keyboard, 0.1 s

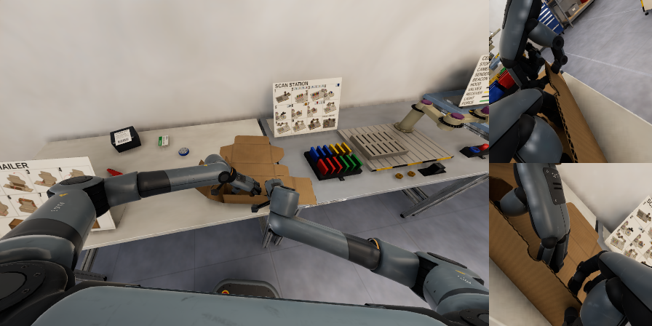R 113 608 330, 14 99 4, -9 -3 100, 2, tips 17 33 107, 25 57 107, 6 45 63, -14 43 56. L 4 648 358, 3 100 0, -100 3 4, 88, tips 16 9 122, 28 -96 125, 6 -94 124, -17 -98 121. Base. Head 4 50. Camera 665, 0 76 65, 100 0 0

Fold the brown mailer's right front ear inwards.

R> x2 thumb -1 -2 1 index 0 2 1 L> x16
